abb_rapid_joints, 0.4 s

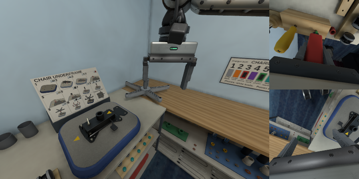R joints 134 25 -103 90 -50 97 -117, 395 -84 432, 0 0 -100, 0 100 0, 110. L joints 65 115 -85 89 -97 81 -63, 133 691 169, -27 22 -94, -63 -77 0, 41. Torso joints 386. Base. Head 2 27. Camera 131 3 549, 89 3 -46, 3 -100 0
T_ROB_R: MoveAbsJ [134.3,24.9,-102.8,89.9,-50.3,97.4,-117.0], vmax, fine, tool0;
T_ROB_R: g_MoveTo 110.0;
T_ROB_L: MoveAbsJ [64.5,115.0,-84.7,88.5,-97.3,81.2,-62.6], vmax, fine, tool0;
T_ROB_L: g_MoveTo 41.4;
Set_torso [385.9];
Set_base [0.0,0.0,0.0];
Set_head [1.8,27.1];

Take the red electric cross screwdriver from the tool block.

T_ROB_R: MoveAbsJ [134.3,25.0,-102.8,90.0,-50.4,97.4,-117.0], vmax, fine, tool0;
T_ROB_L: MoveAbsJ [64.1,116.3,-80.4,89.1,-96.9,85.0,-63.8], vmax, fine, tool0;
T_ROB_L: g_MoveTo 31.6;
